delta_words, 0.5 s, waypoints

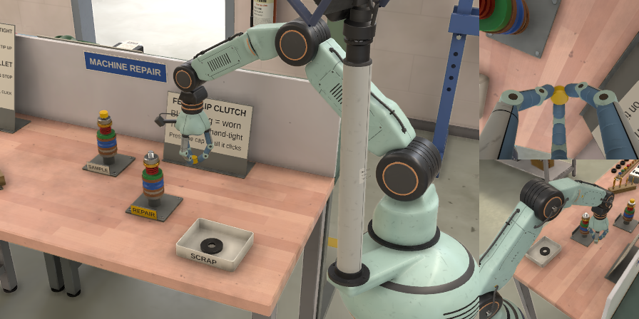R -123 886 1526, -1 100 0, 47 0 88, 18, tips 0 -16 146, 15 8 146, -15 9 146. Base. Camera 1000, 0 50 86, 100 -1 0

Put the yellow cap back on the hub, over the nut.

R left 45 up 93 near 34 cw 8 close 15t500516492i479489487m520489487
